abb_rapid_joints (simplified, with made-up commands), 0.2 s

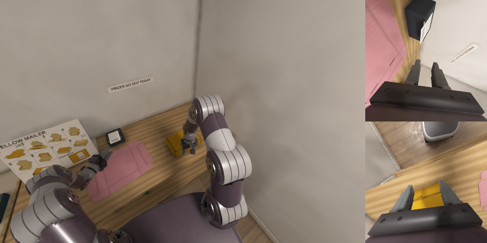R joints 4 22 33 102 0 22 -4, 410 -214 153, 1 0 -100, 0 100 0, 65. L joints 31 58 42 61 -66 -70 -62, 601 286 138, 85 -49 -20, 26 5 97, 30. Torso joints 781. Base. Camera 19 -27 859, 66 -25 -71, -35 -94 0
T_ROB_R: MoveAbsJ [4.2,22.0,33.2,101.9,-0.2,22.2,-4.0], v10, fine, tool0;
T_ROB_R: g_MoveTo 65.0;
T_ROB_L: MoveAbsJ [30.6,57.7,42.1,60.7,-65.8,-69.8,-62.1], v10, fine, tool0;
T_ROB_L: g_MoveTo 30.2;
Set_torso [780.7];
Set_base [0.0,0.0,0.0];

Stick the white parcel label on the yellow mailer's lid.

T_ROB_R: MoveAbsJ [4.2,22.2,33.2,101.7,-0.2,22.3,-4.0], v10, fine, tool0;
T_ROB_L: MoveAbsJ [27.9,63.7,36.5,54.1,-65.7,-66.4,-56.3], v150, fine, tool0;
